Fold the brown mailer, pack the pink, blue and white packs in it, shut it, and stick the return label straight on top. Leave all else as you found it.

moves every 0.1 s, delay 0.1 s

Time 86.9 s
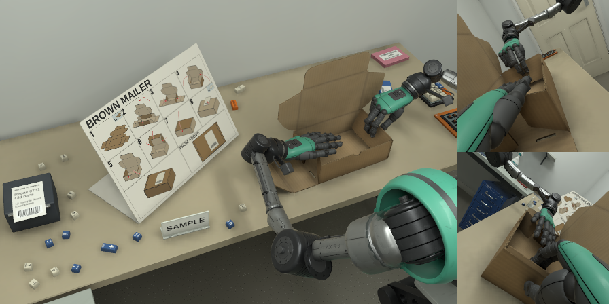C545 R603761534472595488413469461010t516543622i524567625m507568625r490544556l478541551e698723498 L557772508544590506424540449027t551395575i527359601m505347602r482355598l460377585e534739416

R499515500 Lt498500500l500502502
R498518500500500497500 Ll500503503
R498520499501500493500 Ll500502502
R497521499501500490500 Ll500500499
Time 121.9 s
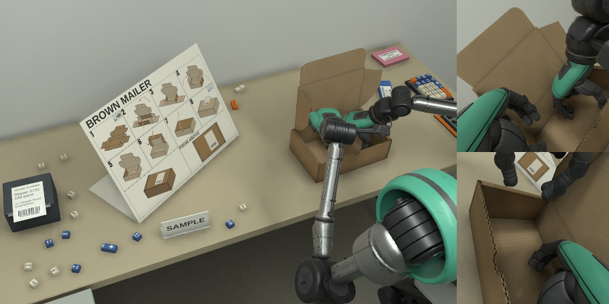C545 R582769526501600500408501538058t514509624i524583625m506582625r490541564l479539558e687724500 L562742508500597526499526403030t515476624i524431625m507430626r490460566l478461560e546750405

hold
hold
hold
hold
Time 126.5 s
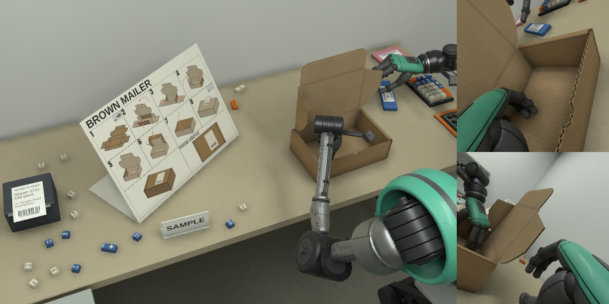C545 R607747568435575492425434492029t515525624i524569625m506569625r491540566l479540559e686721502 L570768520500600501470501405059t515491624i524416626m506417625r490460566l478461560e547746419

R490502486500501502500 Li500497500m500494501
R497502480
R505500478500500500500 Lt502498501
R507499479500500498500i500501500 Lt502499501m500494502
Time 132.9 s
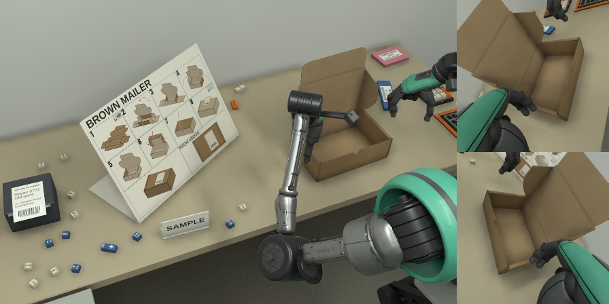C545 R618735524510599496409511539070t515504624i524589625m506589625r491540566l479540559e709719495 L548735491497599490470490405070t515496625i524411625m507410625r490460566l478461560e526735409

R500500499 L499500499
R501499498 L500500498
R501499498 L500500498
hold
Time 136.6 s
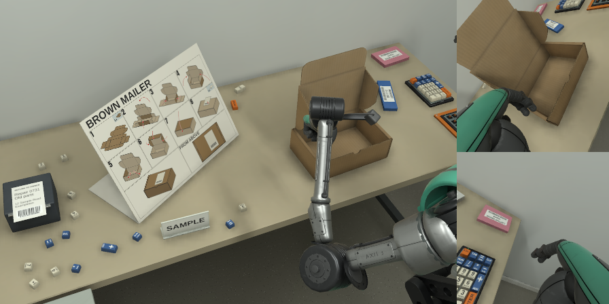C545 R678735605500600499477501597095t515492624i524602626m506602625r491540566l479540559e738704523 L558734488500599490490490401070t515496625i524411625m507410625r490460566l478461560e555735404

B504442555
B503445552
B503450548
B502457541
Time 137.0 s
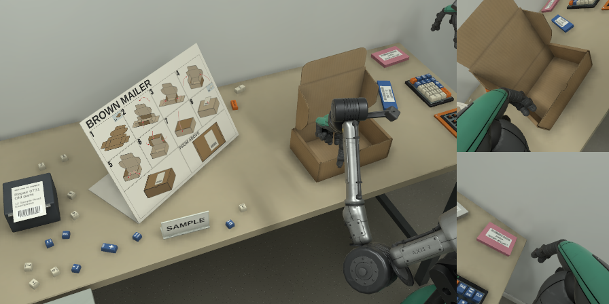C545 R668735621500600499464501593095t515492624i524602626m506602625r491540566l479540559e739704543 L565734488501599489504489401070t515496625i524411625m507410625r490460566l478461560e571735404

B502465534
B501474525
B501484515
hold
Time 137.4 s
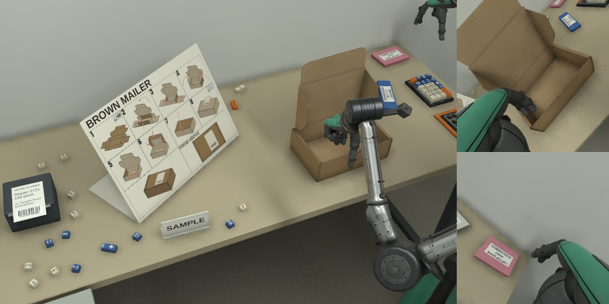C545 R659735632501600499454501589095t515492624i524602626m506602625r491540566l479540559e737704562 L570735489502599489515489402070t515496625i524411625m507410625r490460566l478461560e586735405

hold
hold
hold
hold
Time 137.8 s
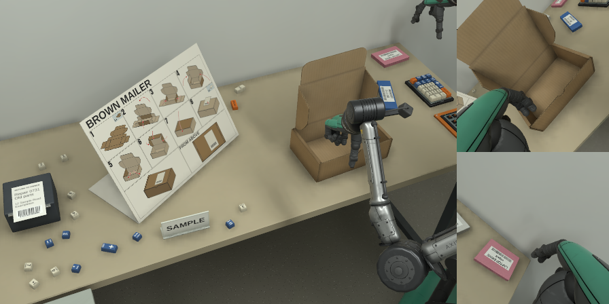C545 R658735632501600499454501589095t515492624i524602626m506602625r491540566l479540559e737704563 L570735488502599490515490402070t515496625i524411625m507410625r490460566l478461560e586735405

hold
hold
hold
R487513511
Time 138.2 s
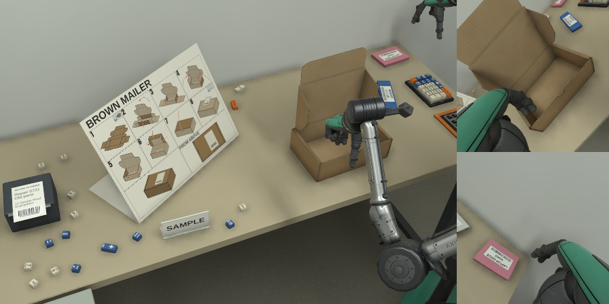C545 R658735632501600499454501589095t515492624i524602626m506602625r491540566l479540559e737704563 L570735489502599490515489402070t515496625i524411625m507410625r490460566l478461560e586735405

R474527522
R464536527500500501500
R466533526
R478521515502500500500
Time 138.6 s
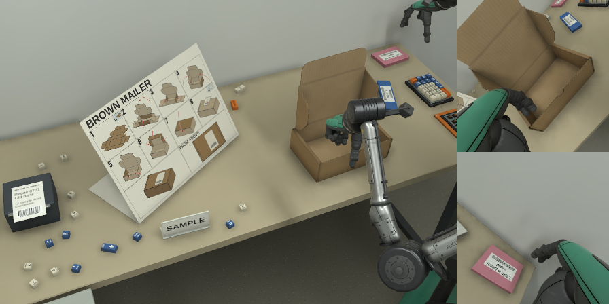C545 R650744639500600499454501589095t515492624i524602626m506602625r491540566l479540559e725712564 L570735489502599490515489402070t515496625i524411625m507410625r490460566l478461560e586735405

R492507505
hold
hold
hold
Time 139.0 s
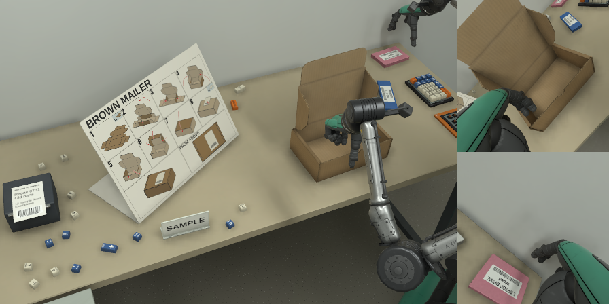C545 R644749643500600500454500589095t515492624i524602626m506602625r491540566l479540559e717714565 L570734488502599490515490402070t515496625i524411625m507410625r490460566l478461560e586735405

hold
hold
R500499501
hold
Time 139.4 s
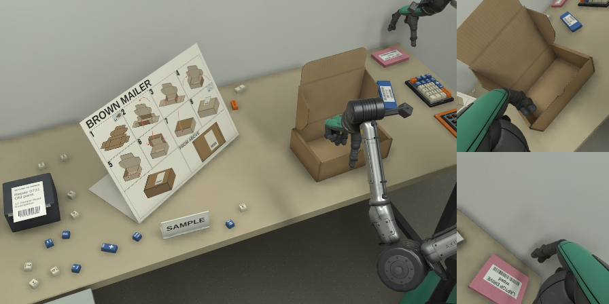C545 R644749643500600500454500589095t515492624i524602626m506602625r491540566l479540559e717714565 L570735489502599490515489402070t515496625i524411625m507410625r490460566l478461560e586735405

hold
hold
R491514500
R483527501
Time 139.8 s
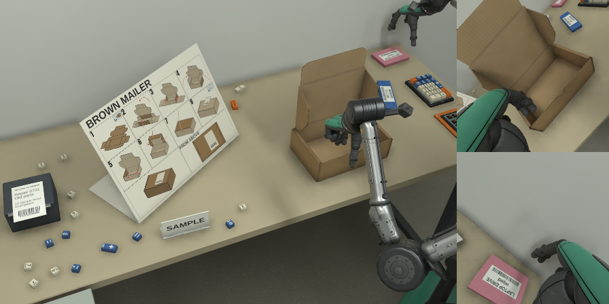C545 R644750643500600500454500589095t515492624i524602626m506602625r491540566l479540559e717714565 L570735489502599490515489402070t515496625i524411625m507410625r490460566l478461560e586735405

R483533501
R489530501
R495529500
R499526500
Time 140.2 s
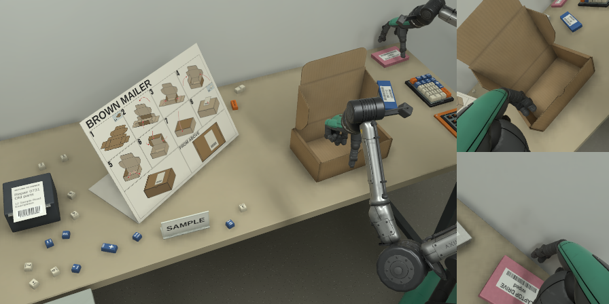C545 R638764643500600500454500589095t515492624i524602626m506602625r491540566l479540559e710719563 L570735489502599490515489402070t515496625i524411625m507410625r490460566l478461560e586735405

R500517499
hold
R500500500
hold
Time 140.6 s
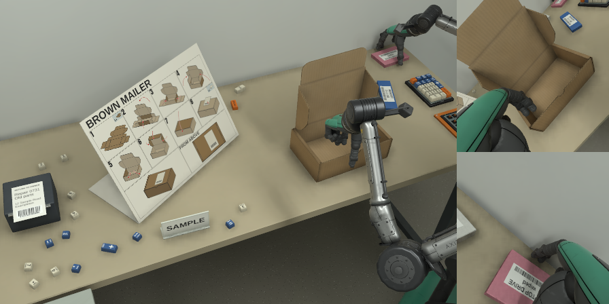C545 R638769643500600500454500589095t515492624i524602626m506602625r491540566l479540559e710720562 L570735489502599490515489402070t515496625i524411625m507410625r490460566l478461560e586735405

hold
R500501500
R500504500
R500506500
R500506500
R500506500
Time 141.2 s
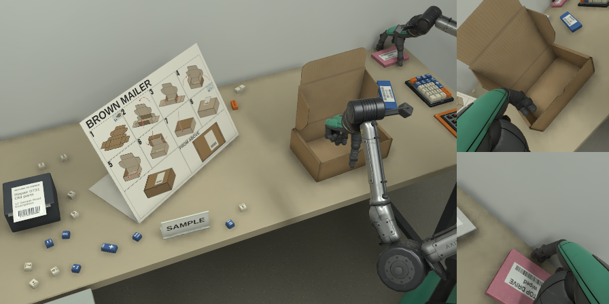C545 R638770644500600500454500589095t515492624i524602626m506602625r491540566l479540559e709721562 L570735489502599490515489402070t515496625i524411625m507410625r490460566l478461560e586735405

R500500500
hold
hold
hold
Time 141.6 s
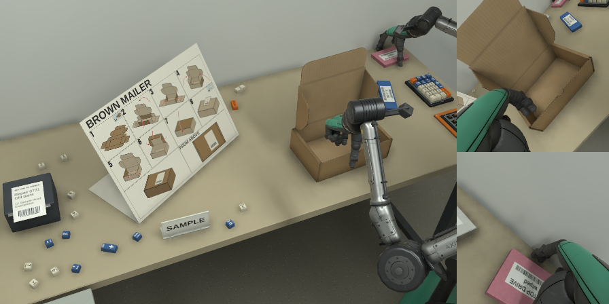C545 R638770644500600501454499589095t515492624i524602626m506602625r491540566l479540559e709721562 L570735489502599490515489402070t515496625i524411625m507410625r490460566l478461560e586735405

hold
hold
R500499499
Rt500503500i500498500m500497500
Rt500508500i500493500m500491500
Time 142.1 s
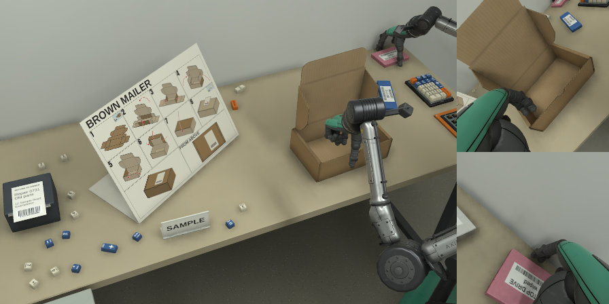C545 R638770643500600500454500589095t515492624i524602626m506602625r491540566l479540559e709721562 L570735489502599490515489402070t515496625i524411625m507410625r490460566l478461560e586735405

Rt500512500i500489500m500488500
Rt500511500i500490500m500488501
Rt500501500i500491500m500495500
Rt500501500i500501500m500499500
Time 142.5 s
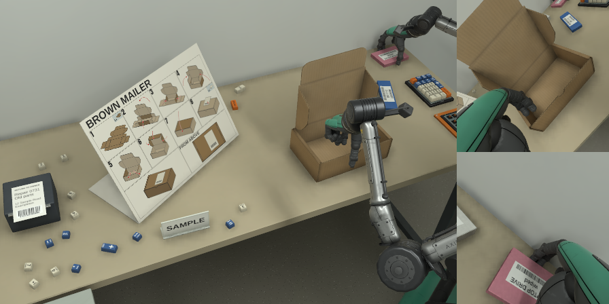C545 R638770643500600500454500589073t515502624i524591626m506591626r491540566l479540559e709721562 L570735489502599490515489402070t515496625i524411625m507410625r490460566l478461560e586735405

Rt500511500i500499500m500497499r499500499l500500499
Rt501521500i499496500m500494499r500500497l500500497
R500498500t501523499i499491500m500491499r500500497
R500489500t501520499i499490500m500489499r500500497l501501497
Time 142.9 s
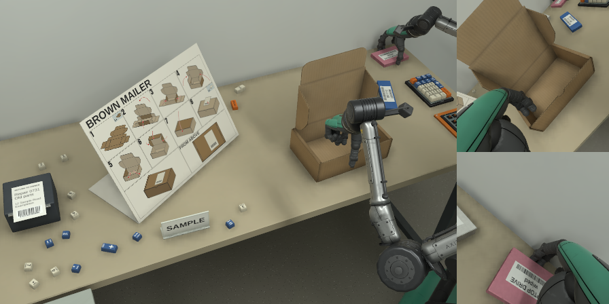C545 R638770643500600500454500589071t515505625i523591626m506591625r490540564l478540557e709721562 L570735489502599490515489402070t515496625i524411625m507410625r490460566l478461560e586735405

R500477500t501521499i500489500m500488499r500500497
R501462500r500500497l501501498
R501450500r500500497l500500498
R501444500
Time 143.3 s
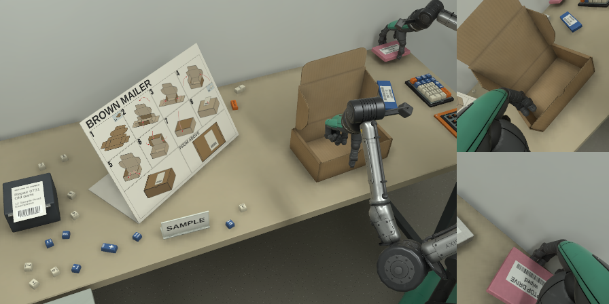C545 R638759644500600501454500589071t515505625i524590625m507590625r490540560l479541555e711717564 L570735489502599490515489402070t515496625i524411625m507410625r490460566l478461560e586735405

R500448499r500501497l500500498
R500467500
R500487500
Rr499501499l500501499
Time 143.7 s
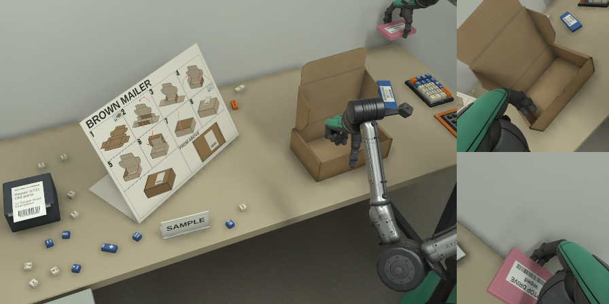C545 R638742643500600500454500589071t515505625i524590625m507590625r490541557l479541552e710713566 L570735488502599490515489402070t515496625i524411625m507410625r490460566l478461560e586735405

hold
hold
Rr500502499l500500499
R500499499
R500499498
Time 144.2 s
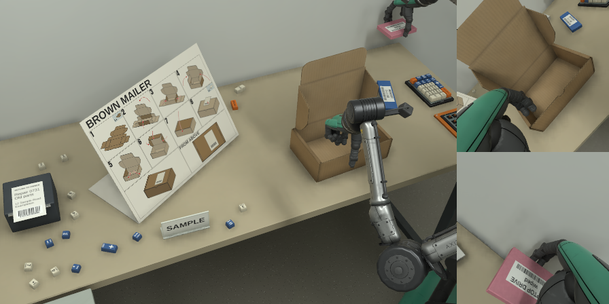C545 R638742643500600500454500589071t515505625i524590625m507590625r490543556l478542551e710713566 L570735489502599490515489402070t515496625i524411625m507410625r490460566l478461560e586735405

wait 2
R500499500
hold
R503497488 L497499497
R510493467 L491499492
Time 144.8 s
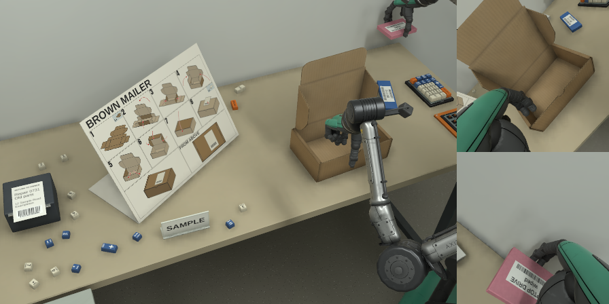C545 R638742643500600500454500589071t515505625i524590625m507590625r490543556l478542551e712713565 L570735489502599490515489402070t515496625i524411625m507410625r490460566l478461560e586735405

R513491450 L488499489
R511489442e542496493 L488499489
R505490441e534492494 L489499490
R501490442 L489499491
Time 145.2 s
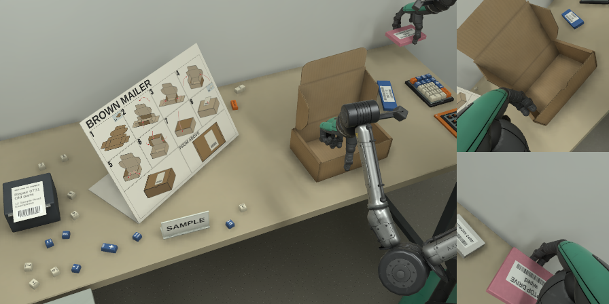C545 R642738623500600502454498589071t515505625i524590625m507590625r490543556l478542551e728713563 L565734485502599490515489402070t515496625i524411625m507410625r490460566l478461560e586734402

R499491442 L489500491
R498491442 L490500492
R496491442 L490499492
R493491442 L490499492
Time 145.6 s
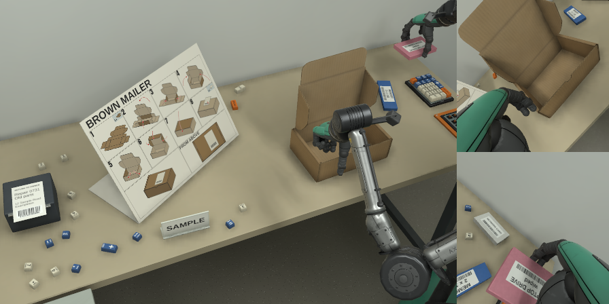C545 R642735599499600501454499589071t515505625i524590625m507590625r490543556l478542551e734711561 L561734481502599490515489402070t515496625i524411625m507410625r490460566l478461560e585733399

R491491442 L491500492
R489492443498501499500 L491500493
R487492443 L491499493
R485493443e465515503 L491499493
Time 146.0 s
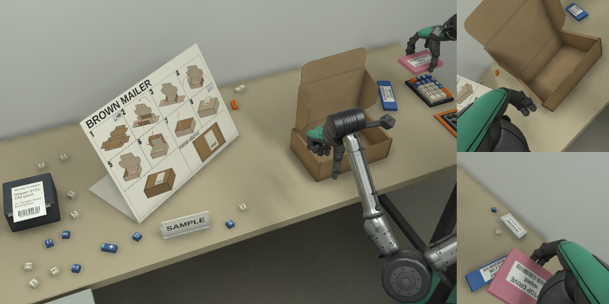C545 R638731576500600500455500589071t515505625i524590625m507590625r490543556l478542551e727716562 L557734478502599490515489402070t515496625i524411625m507410625r490460566l478461560e585732397

R484493444e462505506 L491499492
R481494444e458495510 L491499492
R478495445e456477515 L491499492
R477496447e454459517 L491500492
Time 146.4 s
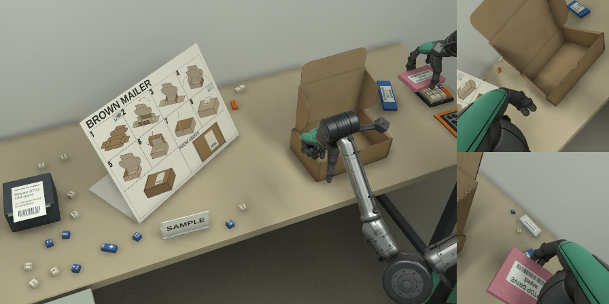C545 R631729553500600500455500589071t515505625i524590625m507590625r490543556l478542551e710714565 L553734475502599490515489402070t515496625i524411625m507410625r490460566l478461560e585732396

R476497449e451451513 L490500492
R474499450499501500500e445454504 L490500492
R469501452e441463494 L490498491
R465504456499501499500e441474486 L489499491
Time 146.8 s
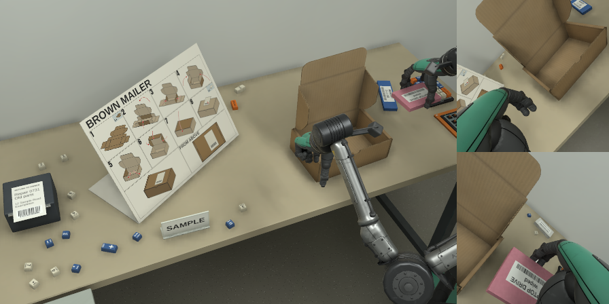C545 R621729532500600500456499590071t515505625i524590625m507590625r490543556l478542551e688696567 L549734472502599489515489402070t515496625i524411625m507410625r490460566l478461560e585731394

R460507460e443477480 L488499490
R456511466500501500500e449474477 L488500490
R453514474e456471475 L488500490
R451517484499501501500e463473473 L488499490
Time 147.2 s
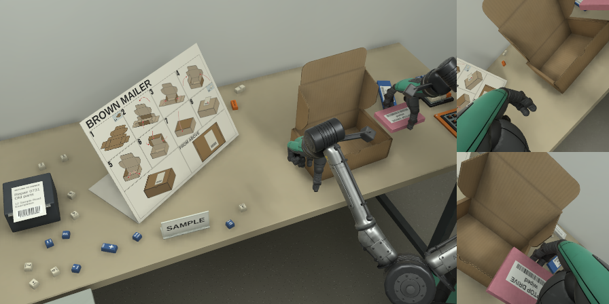C545 R604733516501600501457500590071t515505625i524590625m507590625r490543556l478542551e666686557 L544734467502599489515489402070t515496625i524411625m507410625r490460566l478461560e584729392

R450520494499501501500e470487476 L488499490
R449522503499501501500e475502478 L489498491
R459520507e482509483 L492499493
R478511506500500501500 L495499497
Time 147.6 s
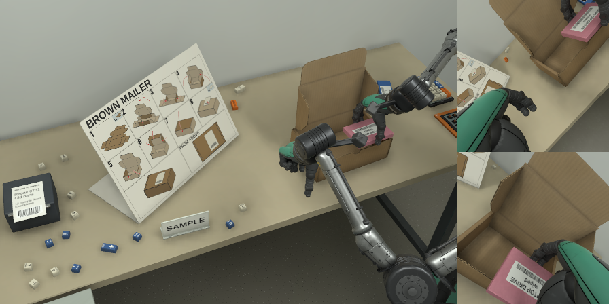C545 R583742514501600500459501591071t515505625i524590625m507590625r490543556l478542551e655684547 L540734463502599489515489402070t515496625i524411625m507410625r490460566l478461560e584728391

R494503502
hold
hold
hold
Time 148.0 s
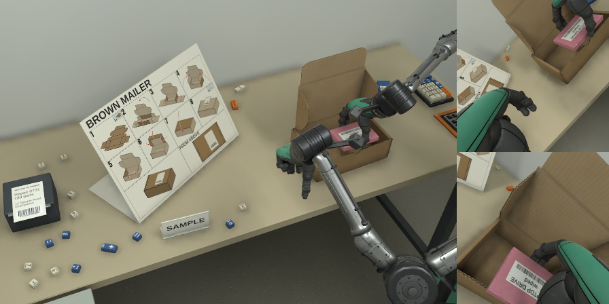C545 R580744514500600500459500591071t515505625i524590625m507590625r490543556l478542551e654684547 L539734463502599489515489402070t515496625i524411625m507410625r490460566l478461560e584728391

R491503518
R484508533
R486521532 L501499500
R492533520
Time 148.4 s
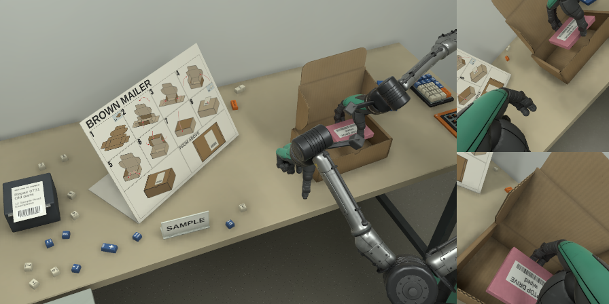C545 R576746523500600500459500591071t515505625i524590625m507590625r490543556l478542551e656687548 L539734463502599489515489402070t515496625i524411625m507410625r490460566l478461560e584728391

R497536509e499515499
R499534503500500501500e498513497
R500533500e498514496
R500530500
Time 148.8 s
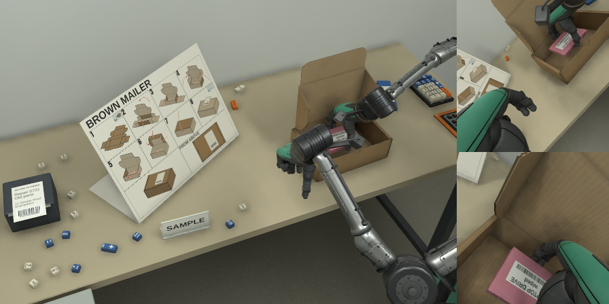C545 R574761526500600500459500591071t515504625i524590625m507590625r490543556l478542551e655693547 L539734463502599489515489402070t515496625i524411625m507410625r490460566l478461560e584728391

R501520500
hold
hold
hold
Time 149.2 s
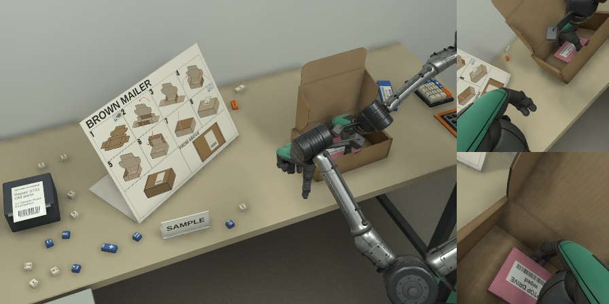C545 R574768526500600500459500591071t515504625i524590625m507590625r490543556l478542551e655696547 L539734463502599489515489402070t515496625i524411625m507410625r490460566l478461560e584728391

R500500500
R500503500
R500505499
R500505499
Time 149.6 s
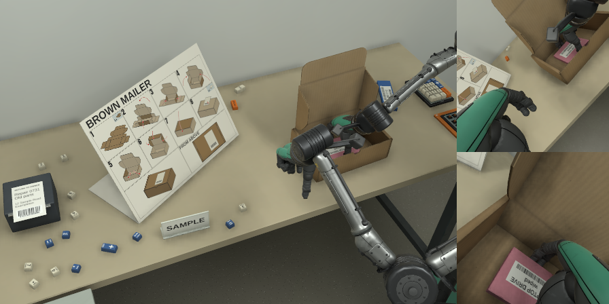C545 R574769526500600500459500591070t515504625i524590625m507590625r490543556l478542551e655696546 L539734463502599489515489402070t515496625i524411625m507410625r490460566l478461560e584728391

R500506500
R500499500
hold
R500499500
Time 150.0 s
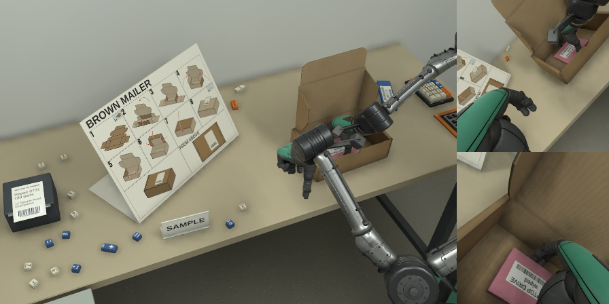C545 R574769526500600500459500591071t515504625i524590625m507590625r490543556l478542551e655696546 L539734463502599489515489402070t515496625i524411625m507410625r490460566l478461560e584728391

hold
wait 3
Rt500516500i499492501m499492500
Rt500505500i500497500m500497500
Rt500499500i500501500m500501500
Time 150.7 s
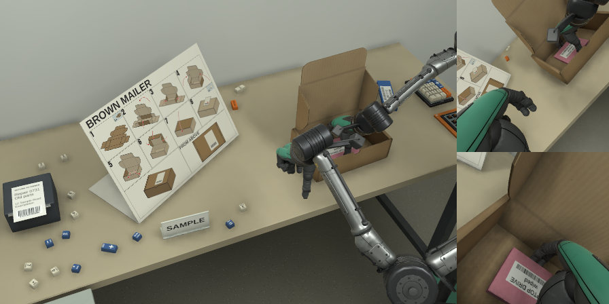C545 R574769526500600500459500591072t515503624i524590625m506590625r490543556l478542551e655696546 L539734463502599489515489402070t515496625i524411625m507410625r490460566l478461560e584728391

Rt500499500
Rt500499500i500502500m500502500
Rt500499500i500503500m500503500
Rt500495500i500505500m500505500r500499501l500499501
Rr500499502
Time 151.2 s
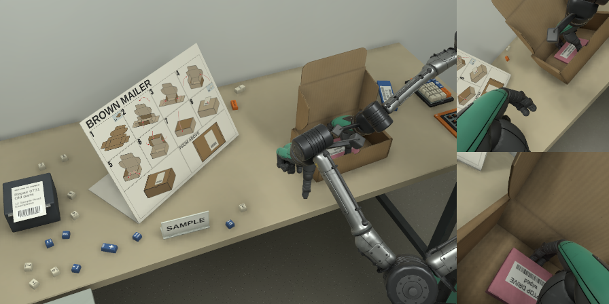C545 R574769526500600500459500591080t515500624i524595626m507594625r490543556l478541551e655696546 L539734463502599489515489402070t515496625i524411625m507410625r490460566l478461560e584728391

Rr500498506l501498505
Rr500499504l501499504
R500498500r500497504
R500487500r500499505l500500502
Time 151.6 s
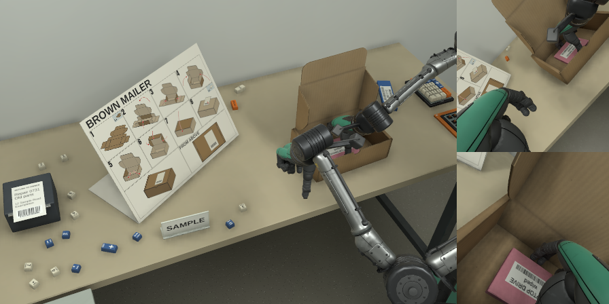C545 R574769526500600500459500591085t515496624i524596625m507596625r490541561l478540555e655696546 L539734463502599489515489402070t515496625i524411625m507410625r490460566l478461560e584728391

R501474499
R501465499r500501503l500500502
R502462498e501481504
R502459495l501500502e501478503
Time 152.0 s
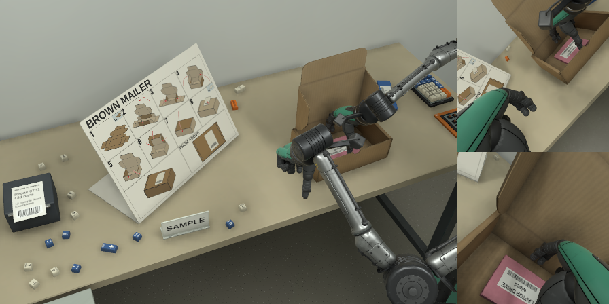C545 R575756526500600500459500591085t515496624i524596625m507596625r490540566l478540558e656691548 L539734463502599489515489402070t515496625i524411625m507410625r490460566l478461560e584728391

R503459494
R502472496
hold
hold
